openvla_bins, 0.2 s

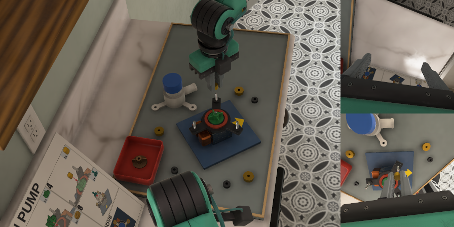R 111 -73 1110, 10 61 79, 83 -49 27, 13. L 33 251 784, 11 62 78, -11 79 -61, 110. Base. Camera 980, -10 -61 -78

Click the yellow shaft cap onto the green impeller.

126 151 112 128 128 128 0 128 128 128 128 128 128 255 128 128 128
